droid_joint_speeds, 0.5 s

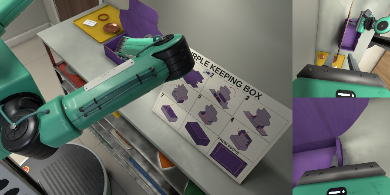R joints 109 19 -126 106 -124 57 -77, 649 -58 27, 60 2 -80, 2 -100 -1, 9. L joints 108 11 -88 48 106 -111 -42, 712 90 298, -13 -2 -99, -98 -12 13, 44. Torso joints 540. Base. Camera 87 -659 802, 42 46 -78, 74 -67 0

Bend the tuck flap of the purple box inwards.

[0.00, 0.00, 0.00, 0.00, 0.00, 0.00, 0.00, 0.93, -0.15, 0.10, -0.05, 0.24, 0.01, 0.14, -0.05, 0.60, -0.001, 0.000, 0.000, 0.000]
